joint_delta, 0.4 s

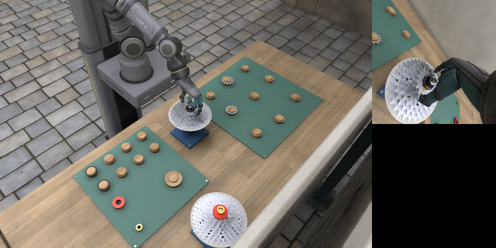R joints -58 -20 -58 133 -47 27 31, 429 -37 149, -1 -11 -99, 100 0 -1, 45, tips 13 0 103, 13 79 105, 5 36 62. Torso joints 503. Base. Camera 915 -550 892, -45 46 -77, 70 71 1

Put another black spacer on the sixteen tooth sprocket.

R464329353448494565261487t500508490i500493490m499500500 B500500500
